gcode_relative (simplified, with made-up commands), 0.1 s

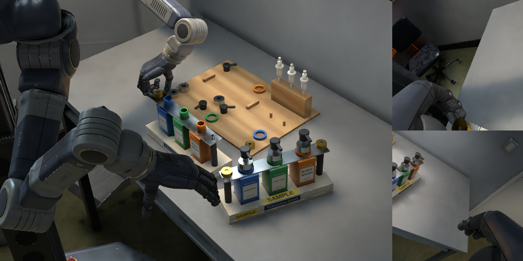R 271 -522 383, 0 0 -100, 98 20 0, 96, tips 15 -12 123, 21 106 124, 4 106 125, -13 107 122, -28 104 102. L 311 166 144, 0 0 -100, 96 -28 0, 25, tips 16 -27 124, 24 -67 125, 6 -67 125, -9 -40 63, -21 -39 57. Base. Camera 212 -1287 1160, 10 77 -63, 98 -19 -7

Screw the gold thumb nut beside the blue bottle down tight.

T2 G91 G1 X0.0 Y0.0 Z0.0 A0.1 B0.0 C8.6 S29.1
